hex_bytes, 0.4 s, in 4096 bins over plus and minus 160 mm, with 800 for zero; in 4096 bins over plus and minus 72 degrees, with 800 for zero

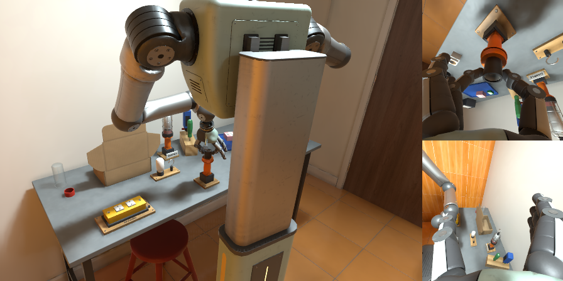R 89 96 1325, -93 14 -33, -35 -34 87, 126, tips 0 -75 145, 23 74 147, 0 74 147, -23 74 147. L 15 600 1136, 7 94 35, -99 2 15, 28, tips 0 24 144, 23 -77 145, 0 -21 146, -23 -77 145. Camera 1518, 2 43 90, 100 -5 0

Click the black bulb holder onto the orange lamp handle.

8008007FE8008008000008008008008008008008008008008008008007FE8007E9800800800C2680085C8178007F47F480077E8178007F47F4
